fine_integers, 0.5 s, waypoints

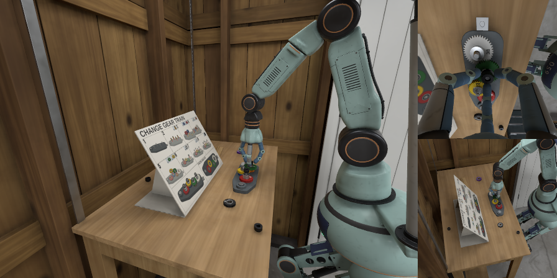R 314 -77 66, 0 0 -100, -87 49 0, 28, tips 0 -22 146, 19 12 146, -19 11 146. Base. Camera 215 718 404, 33 -90 -29, -94 -34 -2
31418,-7739,6597,-15880,27089,18,2848,0,-2247,14627,1888,1154,14600,-1948,1051,14613,0,0,0

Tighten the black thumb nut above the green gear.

31413,-7733,6601,-15318,27409,15,479,0,-1530,14628,1383,826,14606,-1519,885,14629,-9,13,0
